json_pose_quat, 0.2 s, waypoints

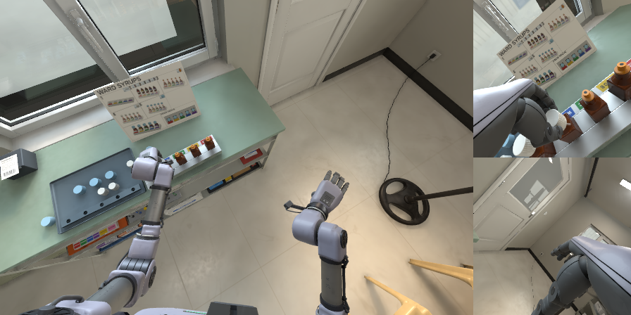R 390 -304 244, 37 -38 -85, 75 -42 51, 96, tips 15 -12 123, 26 105 124, 5 106 125, -16 106 122, -40 102 103. L 462 384 131, -1 1 -100, -84 -55 0, 26, tips 15 -26 124, 22 -67 125, 5 -67 125, -11 -40 59, -27 -38 54. Base. Camera 216 6 916, 36 4 -93, 10 -99 0
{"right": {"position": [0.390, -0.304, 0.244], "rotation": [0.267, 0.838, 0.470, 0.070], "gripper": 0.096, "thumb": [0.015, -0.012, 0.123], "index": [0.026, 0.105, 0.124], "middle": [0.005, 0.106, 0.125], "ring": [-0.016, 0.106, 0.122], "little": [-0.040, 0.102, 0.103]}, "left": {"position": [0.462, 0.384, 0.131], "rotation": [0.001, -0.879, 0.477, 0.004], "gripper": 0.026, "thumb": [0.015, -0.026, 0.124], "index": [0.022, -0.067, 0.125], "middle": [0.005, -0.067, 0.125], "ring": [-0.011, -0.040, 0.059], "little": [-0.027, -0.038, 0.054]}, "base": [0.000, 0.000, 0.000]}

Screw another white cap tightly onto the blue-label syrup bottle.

{"right": {"rotation": [0.268, 0.838, 0.469, 0.070]}, "left": {"position": [0.461, 0.384, 0.131], "rotation": [-0.002, -0.749, 0.662, 0.001], "gripper": 0.011, "thumb": [0.017, -0.046, 0.118], "index": [0.021, -0.056, 0.123], "middle": [0.005, -0.056, 0.121], "ring": [-0.011, -0.041, 0.056], "little": [-0.027, -0.039, 0.052]}}
